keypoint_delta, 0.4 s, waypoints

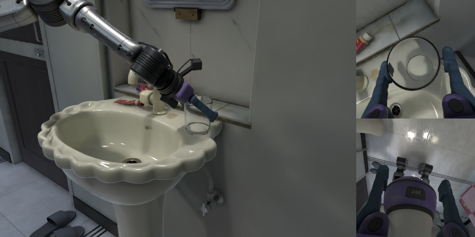R -514 88 410, 0 100 0, -63 0 -78, 100. L 54 300 780, 58 69 43, 59 0 -81, 100. Camera 1164, 0 39 92, 100 1 0

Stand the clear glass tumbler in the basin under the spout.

R500500500 L503505502500499499501500499
